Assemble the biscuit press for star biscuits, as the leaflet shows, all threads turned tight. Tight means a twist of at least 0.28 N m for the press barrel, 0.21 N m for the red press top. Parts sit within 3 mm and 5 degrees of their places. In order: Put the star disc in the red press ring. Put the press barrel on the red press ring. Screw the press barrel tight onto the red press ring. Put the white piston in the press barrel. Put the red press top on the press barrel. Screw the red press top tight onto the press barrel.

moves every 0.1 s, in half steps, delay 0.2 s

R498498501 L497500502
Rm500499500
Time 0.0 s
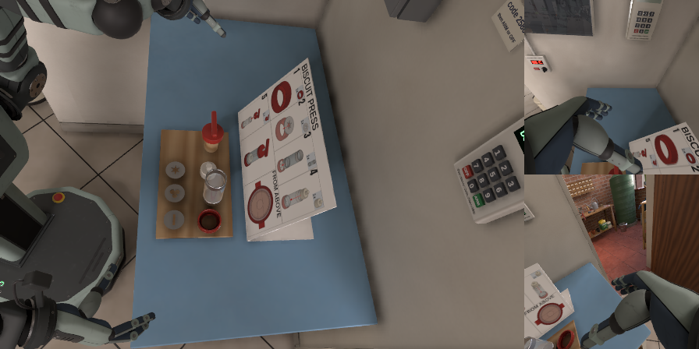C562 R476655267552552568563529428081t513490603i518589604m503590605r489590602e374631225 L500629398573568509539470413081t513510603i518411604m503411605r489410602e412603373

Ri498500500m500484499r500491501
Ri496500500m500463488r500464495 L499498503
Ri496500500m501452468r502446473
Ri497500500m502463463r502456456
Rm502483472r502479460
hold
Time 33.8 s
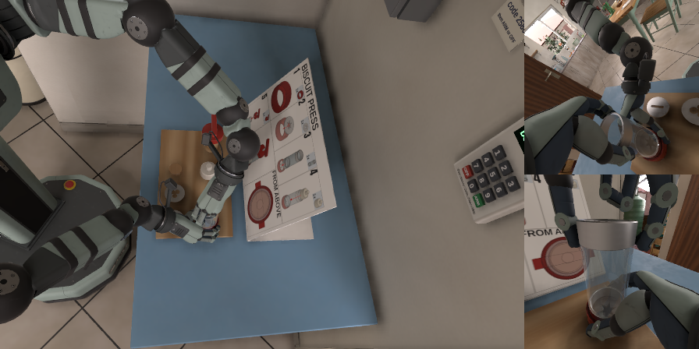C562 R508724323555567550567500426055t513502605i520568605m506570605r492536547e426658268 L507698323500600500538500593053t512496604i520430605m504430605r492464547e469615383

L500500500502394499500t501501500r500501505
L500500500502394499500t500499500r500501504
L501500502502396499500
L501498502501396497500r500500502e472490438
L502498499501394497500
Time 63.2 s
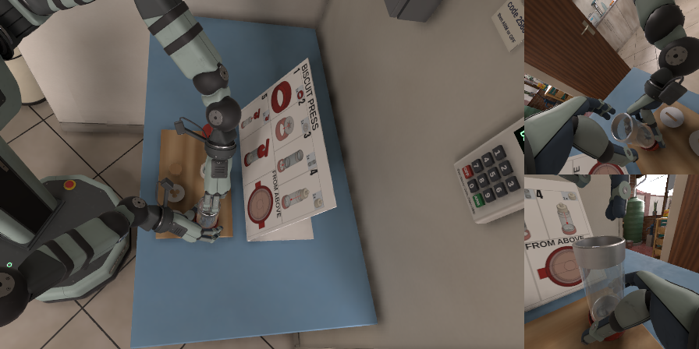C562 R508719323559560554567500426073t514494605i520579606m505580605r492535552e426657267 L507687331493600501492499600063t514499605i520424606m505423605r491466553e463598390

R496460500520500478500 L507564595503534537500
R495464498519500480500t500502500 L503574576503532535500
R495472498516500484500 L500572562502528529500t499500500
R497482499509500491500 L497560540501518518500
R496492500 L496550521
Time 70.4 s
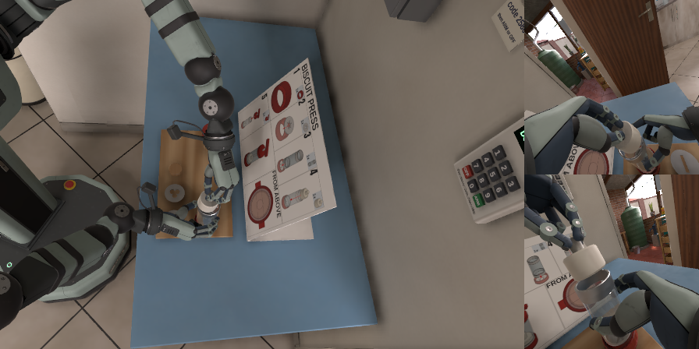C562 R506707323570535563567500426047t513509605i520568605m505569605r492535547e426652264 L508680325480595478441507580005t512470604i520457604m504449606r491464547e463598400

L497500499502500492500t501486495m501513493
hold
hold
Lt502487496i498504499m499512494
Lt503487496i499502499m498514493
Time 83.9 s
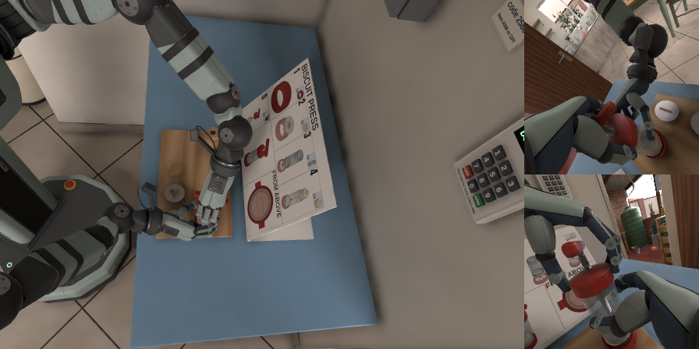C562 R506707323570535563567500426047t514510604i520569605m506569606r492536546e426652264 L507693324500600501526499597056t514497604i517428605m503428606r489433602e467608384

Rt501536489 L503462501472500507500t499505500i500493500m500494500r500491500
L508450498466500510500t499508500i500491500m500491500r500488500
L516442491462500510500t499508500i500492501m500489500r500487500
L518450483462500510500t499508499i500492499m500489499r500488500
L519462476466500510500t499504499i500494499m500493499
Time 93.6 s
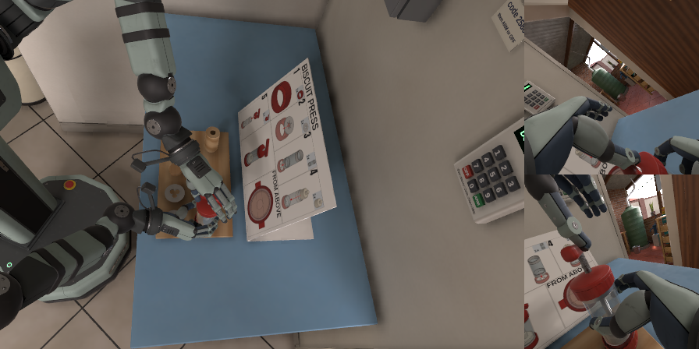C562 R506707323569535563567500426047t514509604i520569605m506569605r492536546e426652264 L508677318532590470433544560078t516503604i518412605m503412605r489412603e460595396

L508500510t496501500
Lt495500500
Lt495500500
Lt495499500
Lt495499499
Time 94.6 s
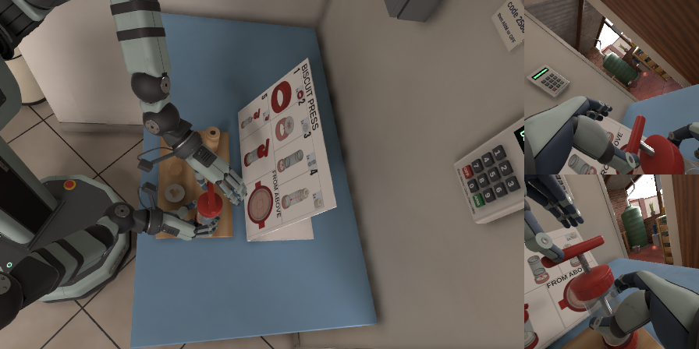C562 R506707323569535563567500426047t514509604i520569605m506569605r492536546e426652264 L513678325537590476424544548080t513505603i518412605m503412605r489412603e460594395

Lt497499500
hold
hold
hold
hold
Lt498499500
Rt501536490
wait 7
Lt499499500
hold
hold
L517498506500486500500
L538498511500472500500
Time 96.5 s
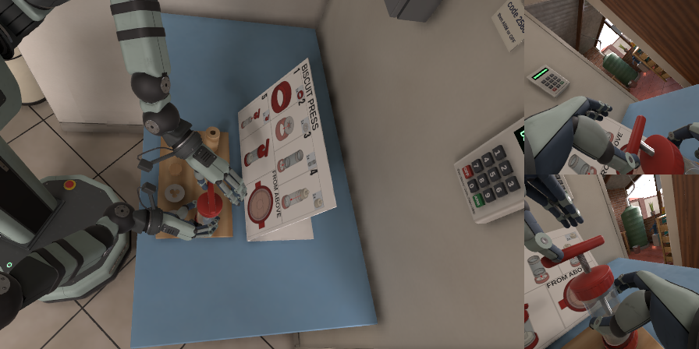C562 R506707323569535563567500426047t514510604i521569605m505569606r492536546e426652264 L513678325537590476424544548080t513505603i518412605m503412605r489412603e460594395

L543500503500470500500
L538498495501472497500
L521498493501482497500
L507498496
L500500500500498500500
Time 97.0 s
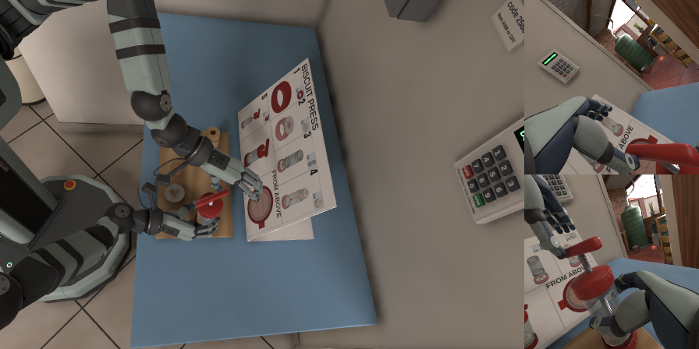C562 R506707323570534563567500426047t514510604i521569605m505569606r492536546e426652264 L522678326542590486415544530081t512506603i518412605m503412605r489412603e460596387

hold
L497498499t501499501
Lt502499501
hold
hold
Rt500535490m500482496 Lt503498500
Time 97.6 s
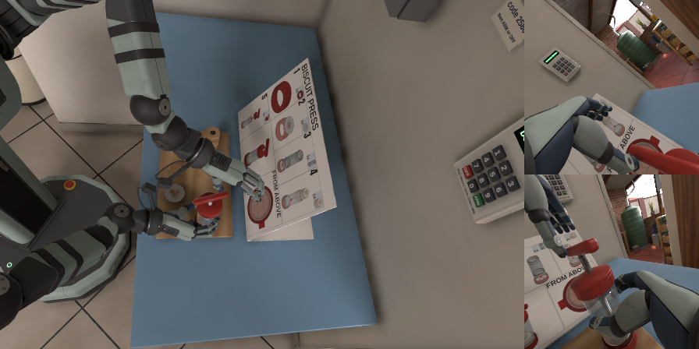C562 R506707323570535563567500426047t514510604i521569605m505569606r492536546e426652264 L523677326542590486415544528081t511506603i518412605m503412605r489412603e460596385

Lt503499500
hold
hold
Lt503499501
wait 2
Lt504498500
hold
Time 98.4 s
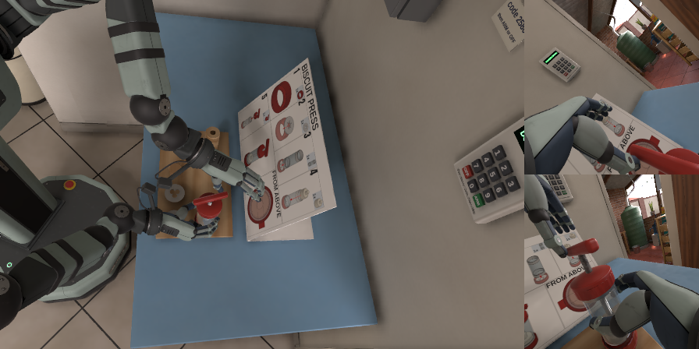C562 R506707323570535563567500426047t514510604i521569605m506569606r492536546e426652264 L523677326542590486415544529081t512506603i518412605m503412605r489412603e460596385

hold
hold
hold
hold
hold
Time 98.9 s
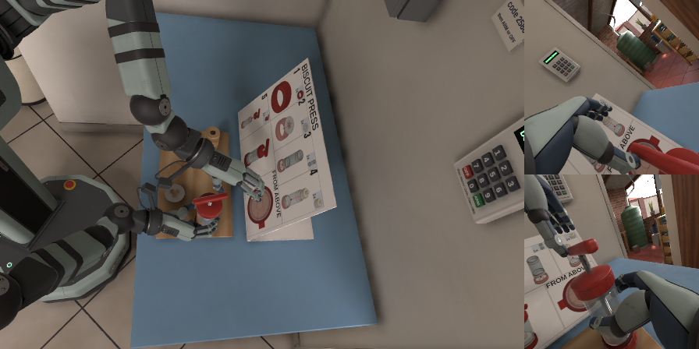C562 R506707323570535563567500426047t514510604i521569605m506569606r492536546e426652264 L523677326542590486415544529081t514505603i518412605m503412605r489412603e460596385

hold
hold
Lt502499500
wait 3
L508500486500486500500
L517500472500470500500
L507498464500464500500t502499501
L492498465499466498500
L484498475499472498500
L482500487500480500500
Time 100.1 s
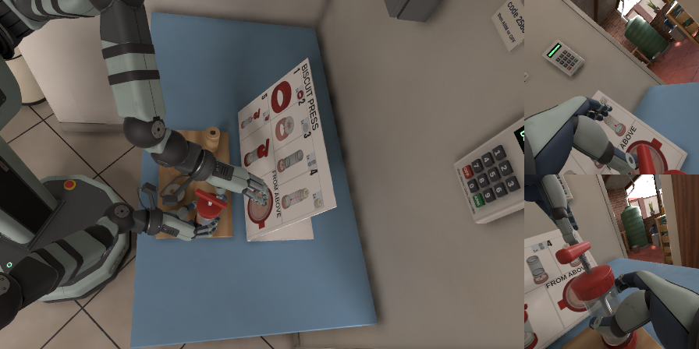C562 R506707323570535563567500426047t514510604i521569605m506569606r492536546e426652264 L525678322543590494411543514080t513505603i518412605m503412605r489412603e459600374

L485500494500486500500
L489498497499490498500
L497490504500494500500
L502482508501498502500
L489484513500498516500t500503500
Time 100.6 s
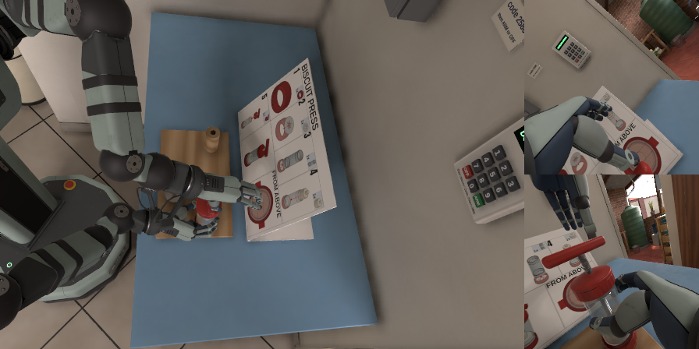C562 R506707323569535563567500426047t513510604i521569605m506569606r492536546e426652264 L521677318544590501410544498078t514503604i518412605m503412605r489412603e456604363

L470492517500500532500t498504500
L460498518499500539500t498504500
L459506516498500542500e515492540
L459514513499500539500e517502534
L464518513499500535500
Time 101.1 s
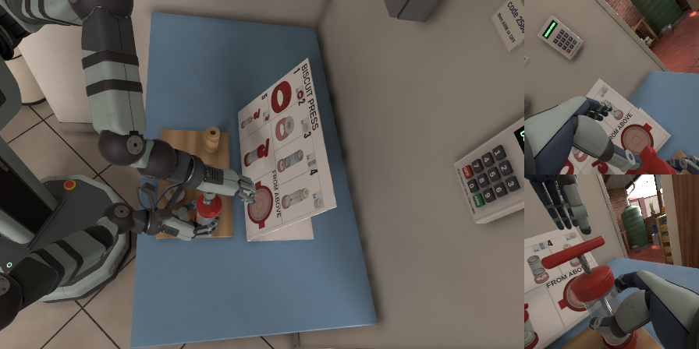C562 R506707323569535563567500426047t513510604i521569605m506569606r492536546e426652264 L516675321525597501403525496081t514508604i518412605m503412605r489412603e456599370

L475512509500500521500
L490502503499500507500
hold
hold
hold
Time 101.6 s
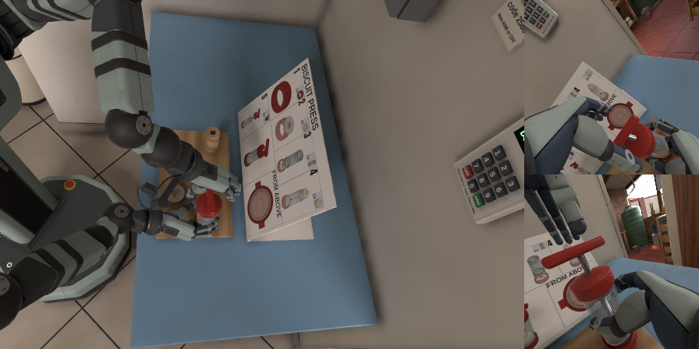C562 R506707323569535563567500426047t513510604i521569605m506569606r492536546e426652264 L508678323500600500400500496081t513509604i518412605m503412605r489412603e459599376

hold
hold
L499500503
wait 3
L497520502t499493501i500503501m500504500r500502500
L495540503501500502500t499490501i500507501m500507500r500506500
L495552503t500488500i500510500m500510500r500509500
L497554502t500489500i500510500m500511500r500511500
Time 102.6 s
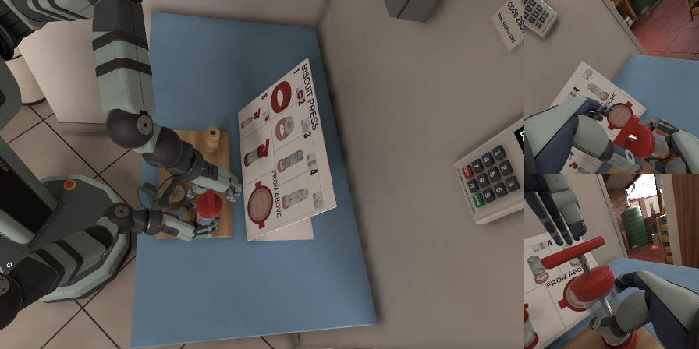C562 R506707323569535563567500426047t513510604i521569605m506569606r492536546e426652264 L508680323500600500400500496081t513508604i517413605m503413605r489412603e460599376

L498544501t500490500i500509499m500511500r500511500
L498532501t500494500i500510500m500512500r500511500
Rt502535491i497482497m499483496 L498520501t500494500i500504500m500505500r500509500
L497514502t500498500i501500500m500500501r500504500
Lt501489500i500502500m500501500r500502500
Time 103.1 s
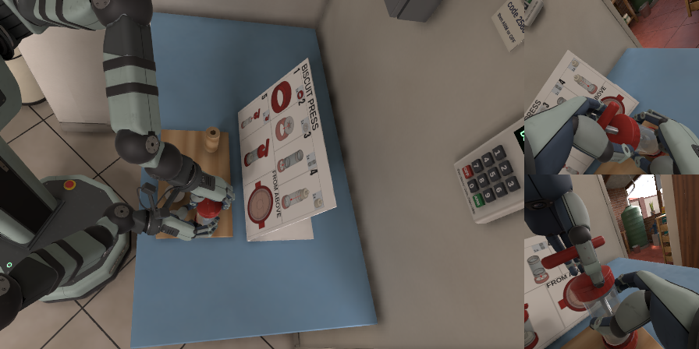C562 R506707323569535563567500426047t513510604i521569605m506569606r492536546e426652264 L507692324500600500400500496053t513493605i517427605m503427605r489426603e462606373

L498512501500502500500t501490500
Rt502536490i498481497m499482496 L497506499500506500500t501489499i499505500m500504499r500502499
L496506500500518500500t501487499i499505500
L496506500501552502500
L494506501501586502500t500486499i500507500m501505500
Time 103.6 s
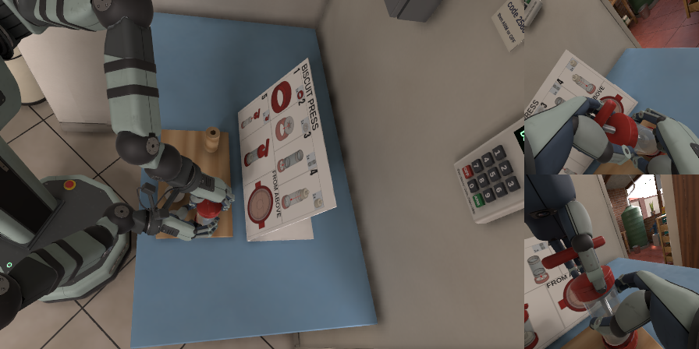C562 R506707323569535563567500426047t513510604i520569605m506569606r492536546e426652264 L507694324500600500400500498054t512494604i518427605m503426605r489432602e463606374

L494506501498602501500t500485499i500508500m501506500e524506601
L494504501498598501500t500484499
L493504499500562500500t499483499i500509500r501502500
L495504498500524500500t497482498i500510500m501507499
L494504497t495481498i501511500r501502500
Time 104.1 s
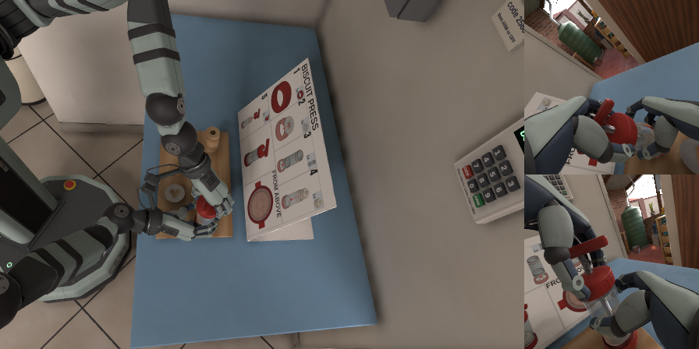C562 R506707323570535563567500426047t513510604i520569605m506569606r492536546e426652264 L507694324500600500418500558054t514493604i517427605m503426605r489432602e467605394

Lt494480497i501512499r501503500
L495504498500506500500
L496504500500516500500t494478497i501513499m501508499
L497504502500526500500t494476496
L497504502500520500500
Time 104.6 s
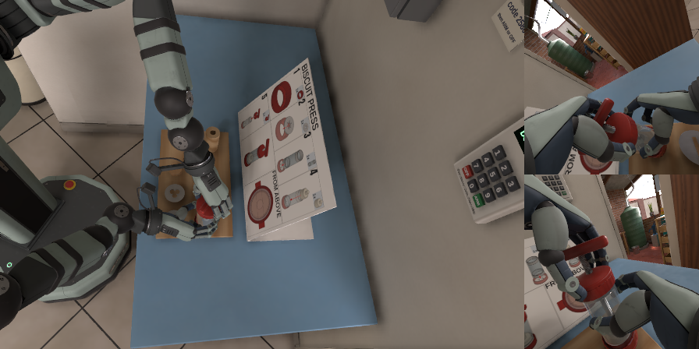C562 R506707323570535562567500425047t514510605i520569605m506569606r492536546e426652264 L507694324500600500430500572053t516492604i517427605m503427605r489433602e467605396

L497504502500510500500t493474495i500514499m502509499r501503500
hold
Lt492472495i500516499m502510499
Rt501528494i499486498m500486497 Lt496479497i500512500m501508499
R499500503t500510499i500495499m500495499 Lt498493500i500504500m500503500r500501500
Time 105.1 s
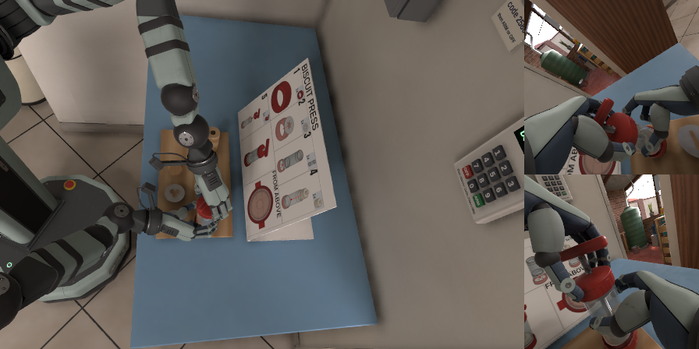C562 R506707323570535562567499425047t514510605i520569605m506569606r492536546e426652264 L507694324500600500439500579052t516492604i517427605m503427605r489433602e467606398

R499498503t500499500i500501500m500500501 L497502502t501500500i500499500m500499500r500499500
Rm500501500 Lt500501500
Ri500501500m500501500 L496500500i500499500m500499500r500498500
R498496501t499500500i500501500m500501500 L496498500t499500500i500499500m500499500
Rt500498500i500503500m500503500 L497490502t499502500i500497500m500497500r500496500
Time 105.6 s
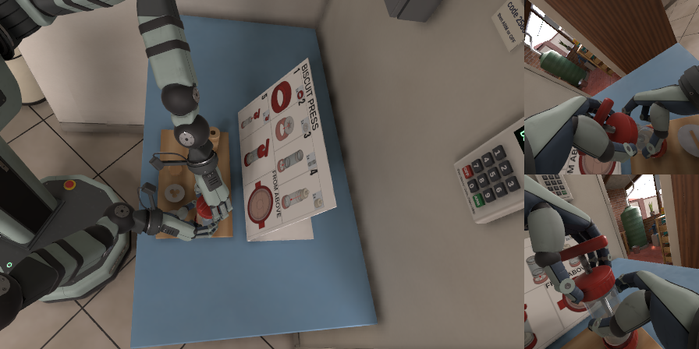C562 R506707323570535563567500426051t514507605i520571605m506571606r492536546e426652264 L507694324500600500439500580056t517494604i517426605m503426605r489432602e467606398

Rt500493499i500506500m500506499r500499503 L497472502t498508500i500494500m500493500r500491500
Rt499492499i500509500m500509499r500498505 L497454502t497510500i500492500m500491500r501487500
R497496499t499491500i500510500m500510500r500498506 L497438499t497511500i500491500m500490500r501488500
R495496498t499493500i500508500m500508500r500499505 L497430502i500495500r501491500
R483492486m500503500r500500504 L496436514497500499500i500498500m501498500e485478527
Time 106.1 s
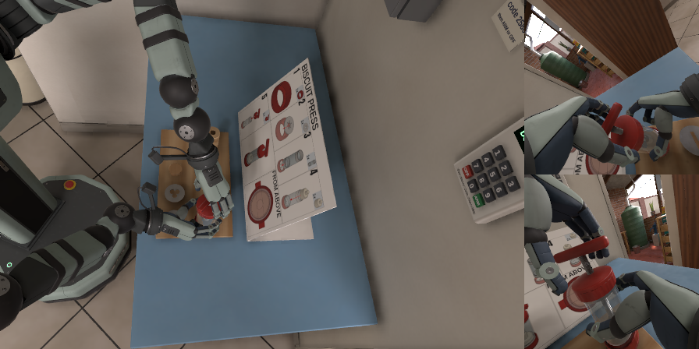C562 R506707323569535563567500426062t514502604i520577605m506577605r492535549e426652264 L507689324500600500440500580069t515501605i517420605m503419605r489423603e466603399

R468486472t500499500i499500500r500500503 L495446528493502495500e488488548
R456480463i500498500 L495464553484502488500
R452476458i500498500 L495478569477502483500m500501500
R457476464 L493486575475504484500
R468480475 L492488568478504485500
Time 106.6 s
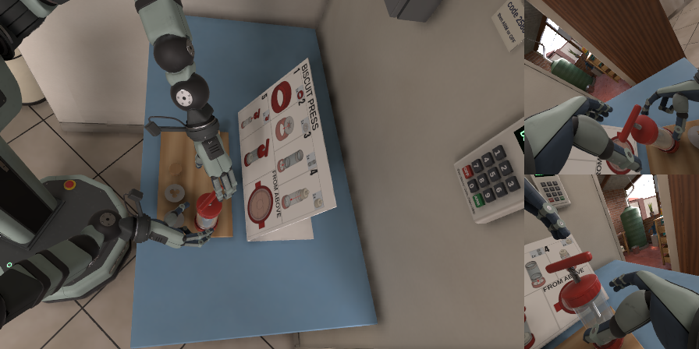C562 R500704317569535563567500426075t513496604i520583605m506583605r492534555e423647258 L507674330505600494441508580081t513507604i517414605m504414605r490414603e461597411

R481490486 L494492551483502486500
L496496534489500492500
L498496517494500497500
L497498504
hold
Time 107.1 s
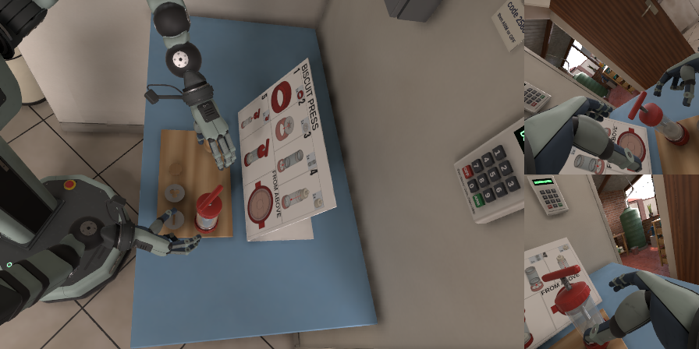C562 R493700312569535563567500426075t513496604i520582605m506583605r492534555e419642253 L506671347517595475445530578080t513507604i517414605m504414605r490414603e455605436

hold
hold
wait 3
L496498497
hold
hold
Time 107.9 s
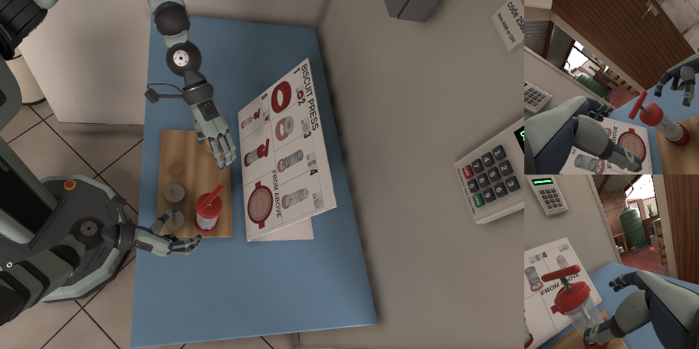C562 R494700312569535563567500426075t513496604i520582605m506583605r492534555e420643253 L506671347518595475445531578080t513507604i517414605m504414605r490414603e455606437

hold
hold
hold
hold
hold
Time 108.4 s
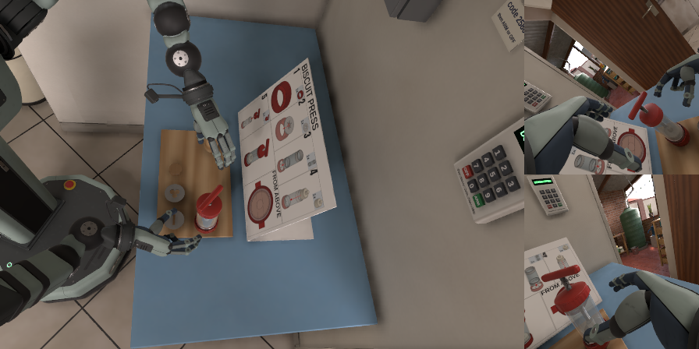C562 R494700312569535563567500426075t513496604i520582605m506583605r492534555e420643253 L506671347518595475445531578080t513507604i517414605m504414605r490414603e455606437

hold
hold
hold
hold
hold
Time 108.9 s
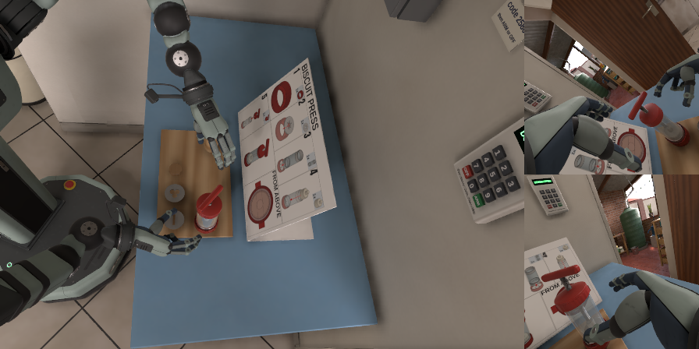C562 R494700312569535563567500426075t513496604i520582605m506583605r492534555e420643253 L506671347518595475445531578080t513507604i517414605m504414605r490414603e455606437

done
